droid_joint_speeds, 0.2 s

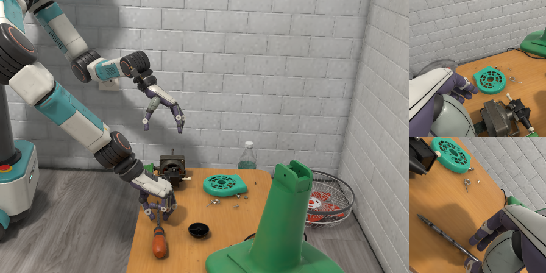R joints 67 79 -89 88 5 -18 85, 535 -526 290, 2 -12 -99, 99 -10 3, 18, tips 15 31 122, 23 64 123, 6 64 123, -9 31 78, -18 32 70. L joints 59 -8 -56 86 9 -69 63, 579 -262 424, -14 -45 -88, -98 16 7, 88, tips 15 4 122, 21 -98 120, 4 -99 123, -13 -100 119, -28 -98 101. Torso joints 7. Camera 435 -1469 951, 20 89 -41, 98 -20 4

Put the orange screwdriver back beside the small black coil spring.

[0.06, -0.02, -0.07, -0.14, 0.16, 0.04, -0.20, 0.80, 0.000, 0.000, 0.000, 0.000, 0.000, 0.000, 0.000, 0.000, 0.000, 0.000, 0.000, 0.000, 0.000, 0.000, 0.000, 0.00, 0.00, 0.00, 0.00, 0.00, 0.00, 0.00, 0.06, 0.000, 0.000, 0.000, 0.000, 0.000, 0.000, 0.000, 0.000, 0.000, 0.000, 0.000, 0.000, 0.000, 0.000, 0.000, 0.000]
